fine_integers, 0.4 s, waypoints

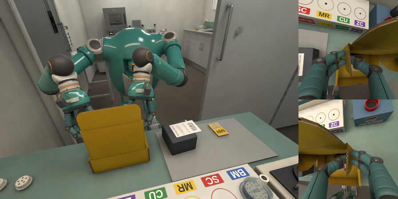R 620 -238 182, 46 18 -87, -1 -98 -21, 3, tips 0 -7 142, 12 13 146, -12 12 145. L 618 -61 181, 45 -19 -87, 2 -98 22, 3, tips 0 7 142, 12 -14 146, -12 -11 146. Base. Camera 1003 -90 504, -85 15 -51, 21 98 -5
62027,-23810,18177,-28522,841,-6966,254,0,-693,14226,1151,1313,14608,-1152,1228,14546,61820,-6106,18070,28486,1046,6806,276,0,725,14235,1152,-1385,14601,-1151,-1137,14589,0,0,0

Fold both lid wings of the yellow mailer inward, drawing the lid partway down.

60974,-23707,17773,-28143,598,-8293,0,0,-533,14231,1152,610,14407,-1152,880,14434,60812,-6222,17675,28082,833,8111,0,0,554,14189,1151,-686,14401,-1152,-666,14398,10,-2,-2
